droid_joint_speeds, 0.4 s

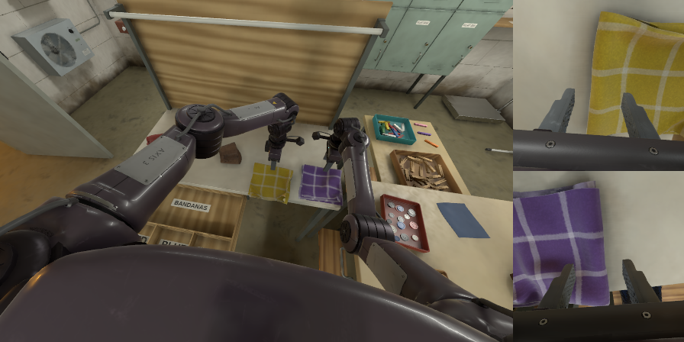R joints 38 -1 1 58 -15 -96 -73, 633 -200 861, 0 0 -100, 100 -3 0, 55. L joints 80 -4 -105 36 -74 5 41, 595 28 861, 0 0 -100, -100 1 0, 55. Torso joints 780. Base. Head 12 56. Camera 127 13 1479, 54 11 -83, 20 -98 0

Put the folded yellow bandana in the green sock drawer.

[0.05, -0.01, 0.00, -0.19, -0.01, 0.03, -0.02, 0.50, -0.09, -0.29, -0.30, -0.51, 0.02, 0.37, -0.19, 0.50, -0.001, 0.000, 0.000, 0.000, 0.00, 0.00]
